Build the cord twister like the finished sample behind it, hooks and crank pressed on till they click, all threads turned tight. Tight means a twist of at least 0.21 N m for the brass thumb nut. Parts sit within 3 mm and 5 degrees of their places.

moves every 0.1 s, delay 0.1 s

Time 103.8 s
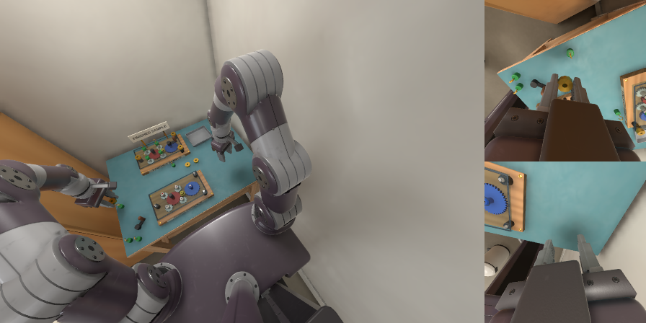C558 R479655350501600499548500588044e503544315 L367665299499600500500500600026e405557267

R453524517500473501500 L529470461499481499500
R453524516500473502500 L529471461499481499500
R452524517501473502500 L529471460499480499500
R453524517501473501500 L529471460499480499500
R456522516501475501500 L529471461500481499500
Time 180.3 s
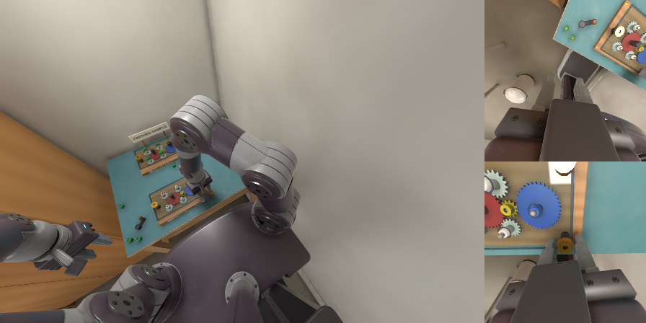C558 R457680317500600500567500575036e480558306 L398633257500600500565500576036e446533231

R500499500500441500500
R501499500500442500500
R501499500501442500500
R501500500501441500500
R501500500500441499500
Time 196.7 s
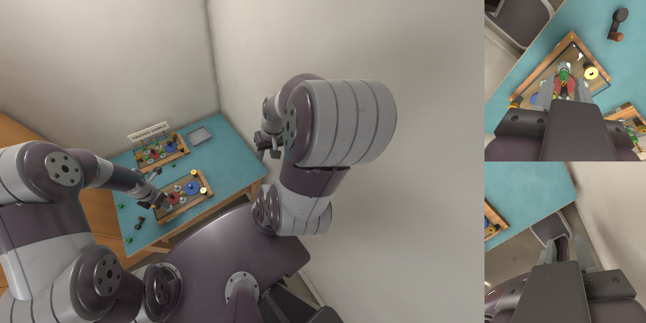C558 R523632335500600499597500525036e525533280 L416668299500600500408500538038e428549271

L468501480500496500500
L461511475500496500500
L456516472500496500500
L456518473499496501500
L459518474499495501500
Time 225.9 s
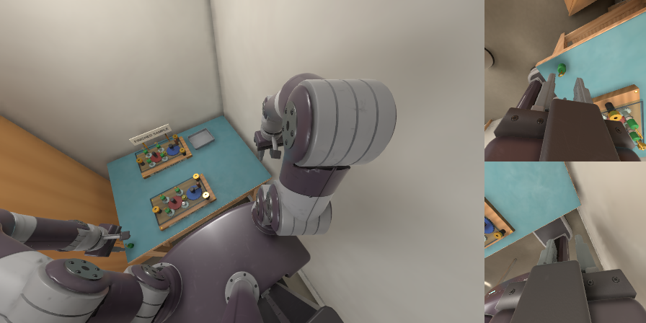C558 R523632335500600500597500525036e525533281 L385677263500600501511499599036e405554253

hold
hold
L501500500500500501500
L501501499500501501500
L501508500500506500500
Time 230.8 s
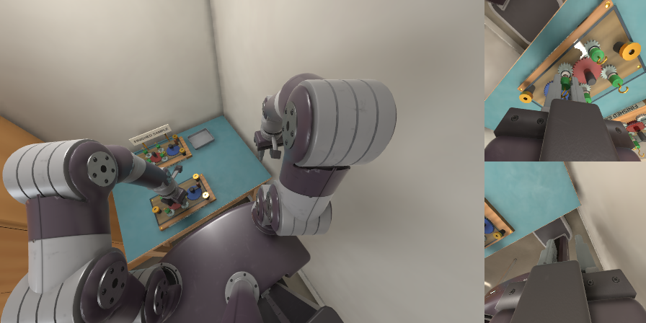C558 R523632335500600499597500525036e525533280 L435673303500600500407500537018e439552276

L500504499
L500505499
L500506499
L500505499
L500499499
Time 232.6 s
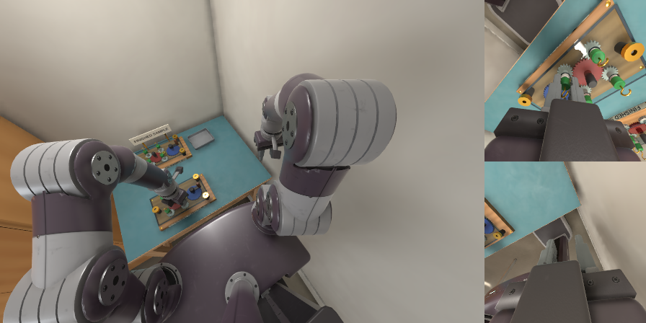C558 R523632335500600499597500525036e525533280 L435675303500600500408500538018e439553277

L500504499
hold
hold
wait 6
L500504499
L499507499
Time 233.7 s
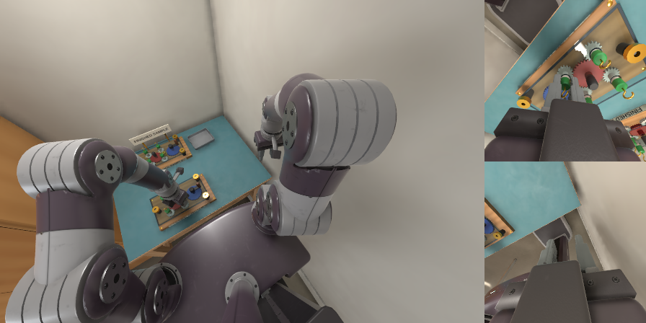C558 R523632335500600499597500525036e525533280 L435676303500600500408500538018e438554278

L499511499
L499514499
hold
hold
L500504498
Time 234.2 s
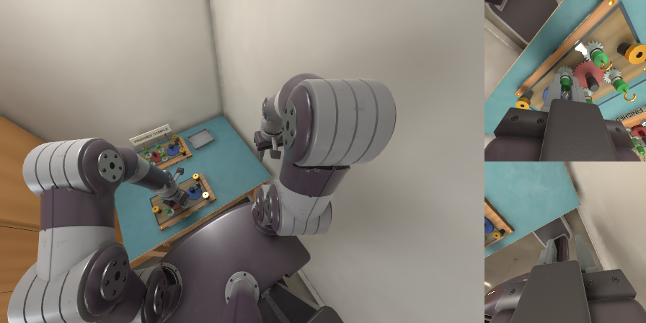C558 R523632335500600500597500525036e524533281 L434678304500600500408500538018e438556280

L500499498
L500498498
hold
hold
hold
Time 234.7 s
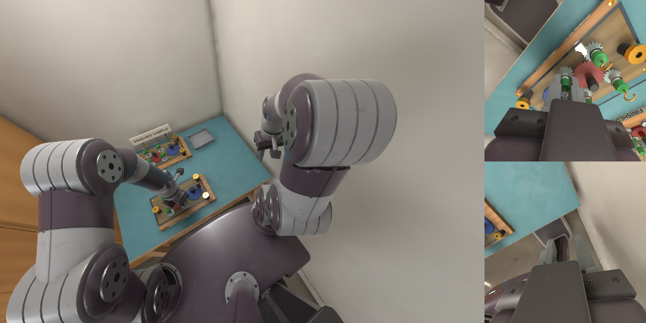C558 R523632335500600499597500525036e525533280 L435677303500600500408500538018e438555278

L500499499500500500522
hold
hold
hold
hold
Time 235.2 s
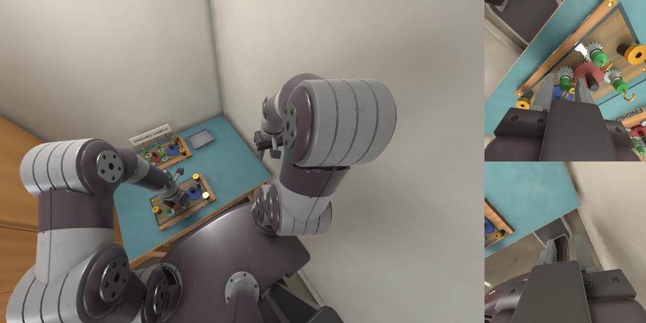C558 R523632335500600499597500525036e525533280 L435677303500600500408500538040e438555279

L500496499
L500491499
L500479500
L499468499
L495461497
L490462493
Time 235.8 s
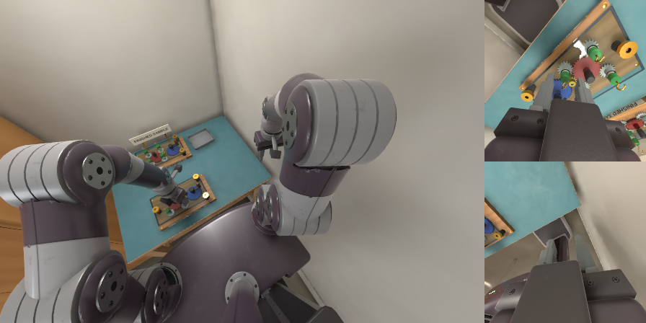C558 R523632335500600499597500525036e525533280 L435669303500600500408500538040e439549273

L480470488
L470479482
L460485477
L454489473
L452491472
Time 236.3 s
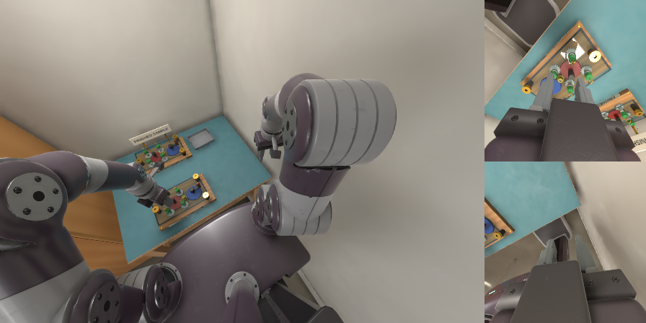C558 R523632335500600499597500525036e525533281 L423655296501600501408500538040e435541259

L452491472
L455492473
L458493475
L468495481
L477496487
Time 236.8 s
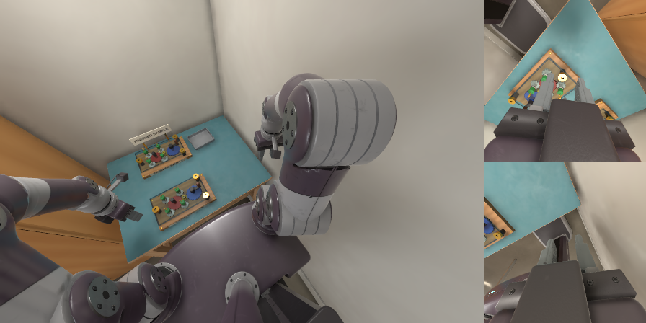C558 R523632335500600499597500525036e525533281 L400651283501600501408501538040e428539251

L488497493
hold
hold
hold
hold
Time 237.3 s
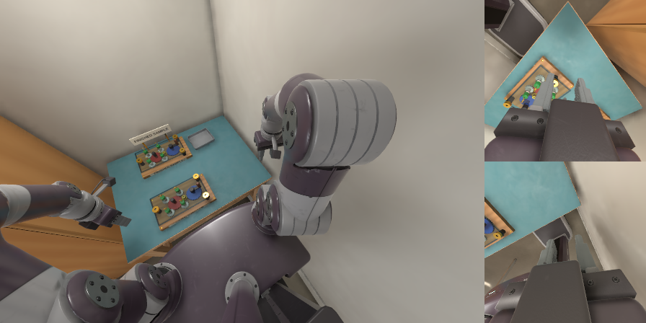C558 R523632335500600500597500525036e525533281 L394650279500600500408500538040e426539249

hold
hold
hold
hold
hold
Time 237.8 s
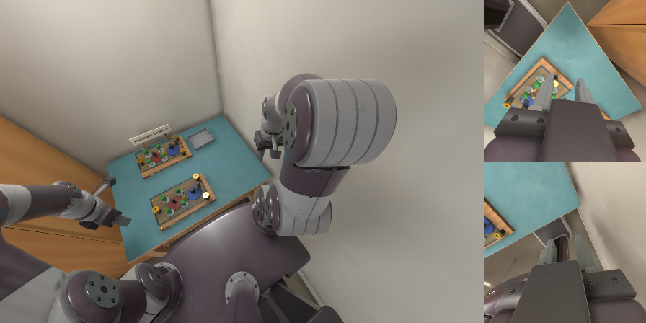C558 R523632335500600500597500525036e525533281 L394650279500600500408500538040e426539249

hold
hold
hold
hold
hold
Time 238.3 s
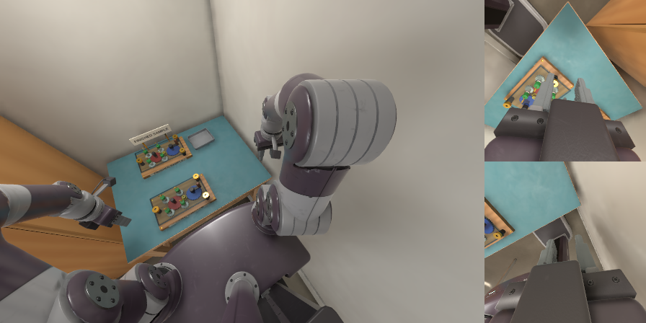C558 R523632335500600500597500525036e525533281 L394650279500600500408500538040e426539249

done
